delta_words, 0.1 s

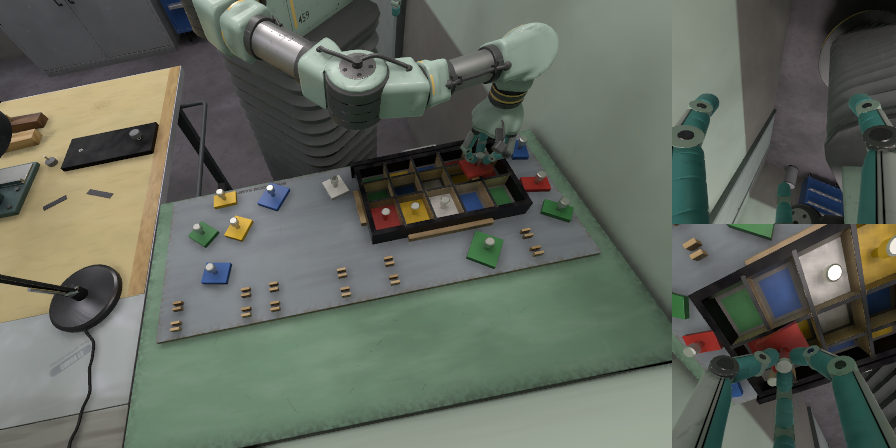R 268 557 498, -1 100 0, -73 -1 68, 14, tips 0 -15 146, 14 8 146, -13 8 146. L 140 326 817, 16 92 37, -57 39 -73, 142, tips 0 82 147, 71 -41 147, -71 -41 147. Base. Camera 679, -9 85 52, 99 11 0

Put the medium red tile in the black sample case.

R right 43 down 6 away 18 cw 6 close 14t500511494i486491491m514492492 L away 1 B500500500
